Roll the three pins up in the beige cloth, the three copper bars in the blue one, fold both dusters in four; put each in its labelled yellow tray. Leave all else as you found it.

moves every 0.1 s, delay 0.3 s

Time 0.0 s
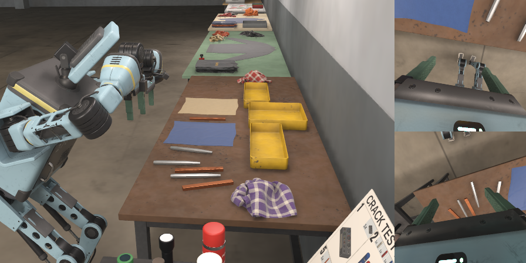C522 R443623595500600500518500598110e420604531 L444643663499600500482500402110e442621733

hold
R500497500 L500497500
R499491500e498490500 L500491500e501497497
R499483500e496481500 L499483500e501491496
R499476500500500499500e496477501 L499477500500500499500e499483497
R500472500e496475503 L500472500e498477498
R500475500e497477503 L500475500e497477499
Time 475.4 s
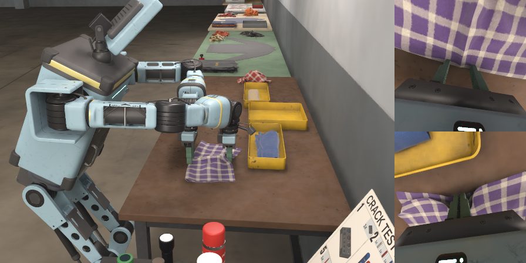C522 R528678607501600500488500401003e477611550 L490680613501600500488500401044e491609690

L500504501500500501496
hold
hold
hold
L500504501500500500496
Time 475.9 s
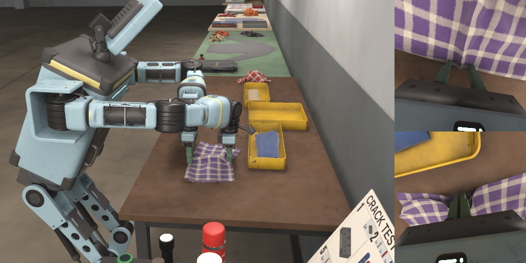C522 R528678607501600500488500401003e477611550 L490680613500600500488500401040e491609689

hold
hold
hold
L500503501501500501496
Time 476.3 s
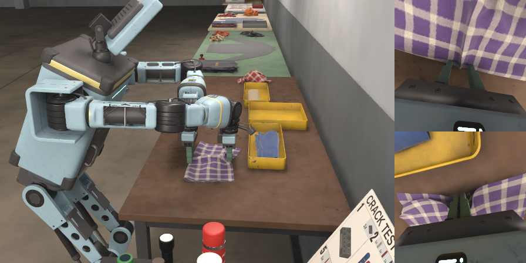C522 R528678607501600500488500401003e477611550 L490680613501600500488500401037e491609690

hold
hold
hold
L500504500500500500497
hold
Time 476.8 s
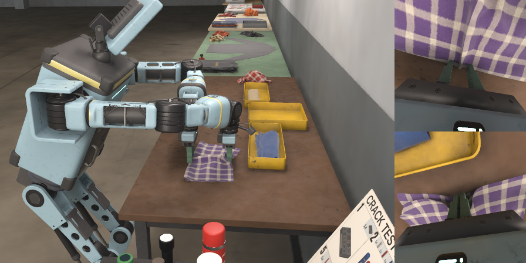C522 R528678607501600500488500401003e477611550 L490680613500600500488500401033e491609689

hold
hold
L500503501500500501496
hold
hold
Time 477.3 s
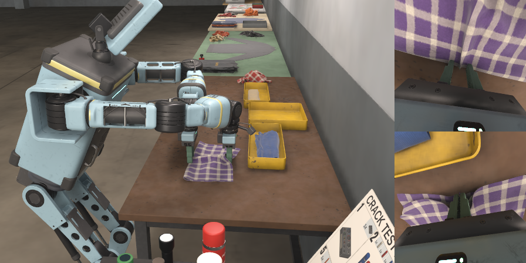C522 R528678607501600500488500401003e477611550 L490680613501600500488500401030e491609689

hold
L500504501501500500496
hold
hold
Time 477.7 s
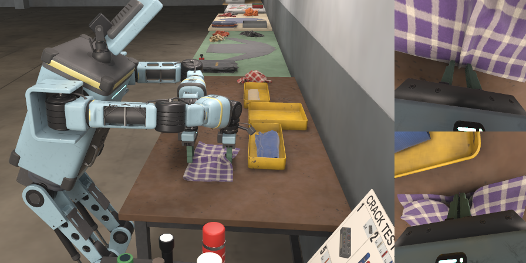C522 R528678607501600500488500401003e477611550 L490680613500600500488500401026e491609690

L500503501500500501500
L500503501500500501496
hold
hold
hold
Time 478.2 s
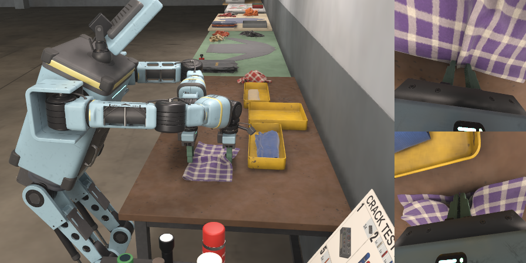C522 R528678607501600500488500401003e477611550 L490680613501600500488500401023e491609690

L500504501501500501495
hold
hold
L500504501500500500500
L500504501500500500492
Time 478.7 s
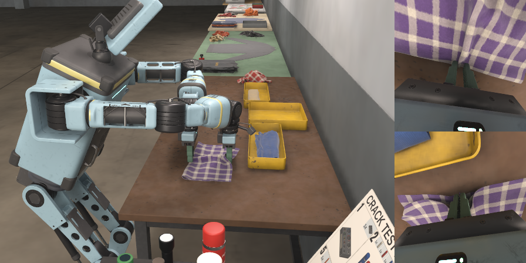C522 R528678607501600500488500401003e477611550 L490680613500600500488500401016e491609689

L500504501500500501492
L500504501501500501503
hold
L500504501500500500495
